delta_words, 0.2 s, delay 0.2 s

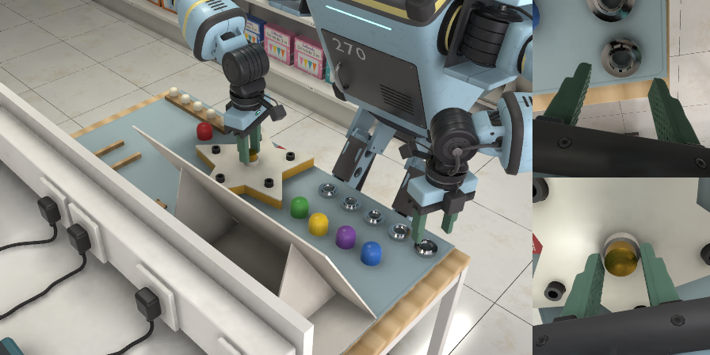R -43 744 1019, 1 100 -1, -50 0 -87, 34. L 295 745 772, 0 100 -1, 92 0 38, 54. Base. Camera 809, -1 62 78, 100 1 0

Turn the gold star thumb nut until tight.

R right 0 tipnear 1 ccw 51 tipleft 1 L right 0
